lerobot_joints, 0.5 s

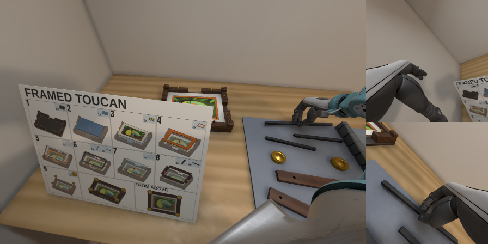R joints 86 125 -98 122 58 -37 48, 302 -589 37, 0 0 -100, 85 -53 0, 5, tips 15 37 124, 24 57 126, 6 57 125. L joints 22 139 51 116 118 -72 58, 387 190 483, 31 0 -95, -95 0 -31, 96, tips 15 12 123, 21 -106 124, 4 -106 125. Torso joints 207. Base. Head -28 49. Camera 180 -36 457, 58 -31 -75, -47 -88 0
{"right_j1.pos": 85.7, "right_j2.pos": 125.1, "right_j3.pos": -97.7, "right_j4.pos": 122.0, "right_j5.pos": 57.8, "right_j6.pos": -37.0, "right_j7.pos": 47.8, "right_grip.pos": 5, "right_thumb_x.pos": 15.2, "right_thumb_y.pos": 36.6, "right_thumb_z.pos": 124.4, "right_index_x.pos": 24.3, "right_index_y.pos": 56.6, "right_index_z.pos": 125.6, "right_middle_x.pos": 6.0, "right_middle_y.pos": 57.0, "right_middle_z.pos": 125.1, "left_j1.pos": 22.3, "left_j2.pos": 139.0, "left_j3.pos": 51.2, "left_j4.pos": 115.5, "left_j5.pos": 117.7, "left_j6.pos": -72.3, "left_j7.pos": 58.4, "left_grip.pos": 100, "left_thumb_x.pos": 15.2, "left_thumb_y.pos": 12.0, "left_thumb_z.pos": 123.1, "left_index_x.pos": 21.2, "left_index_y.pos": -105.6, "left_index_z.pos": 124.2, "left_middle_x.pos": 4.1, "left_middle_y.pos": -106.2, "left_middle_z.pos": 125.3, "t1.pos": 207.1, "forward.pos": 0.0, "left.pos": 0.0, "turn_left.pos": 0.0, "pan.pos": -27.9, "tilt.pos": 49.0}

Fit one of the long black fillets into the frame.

{"right_j1.pos": 89.4, "right_j2.pos": 110.6, "right_j3.pos": -90.3, "right_j4.pos": 126.7, "right_j5.pos": 52.6, "right_j6.pos": -56.4, "right_j7.pos": 62.0, "right_grip.pos": 0, "right_thumb_x.pos": 16.4, "right_thumb_y.pos": 49.0, "right_thumb_z.pos": 120.2, "right_index_x.pos": 22.9, "right_index_y.pos": 50.6, "right_index_z.pos": 123.3, "right_middle_x.pos": 5.6, "right_middle_y.pos": 51.6, "right_middle_z.pos": 122.7, "left_j1.pos": 22.2, "left_j2.pos": 138.9, "left_j3.pos": 51.0, "left_j4.pos": 115.8, "left_j5.pos": 117.5, "left_j6.pos": -72.0, "left_j7.pos": 58.6, "left_grip.pos": 100, "left_thumb_x.pos": 15.1, "left_thumb_y.pos": 12.0, "left_thumb_z.pos": 123.1, "left_index_x.pos": 21.2, "left_index_y.pos": -105.6, "left_index_z.pos": 124.2, "left_middle_x.pos": 4.1, "left_middle_y.pos": -106.2, "left_middle_z.pos": 125.3, "t1.pos": 208.6, "forward.pos": -0.2, "left.pos": -0.1, "turn_left.pos": 0.0, "pan.pos": -27.9, "tilt.pos": 49.0}
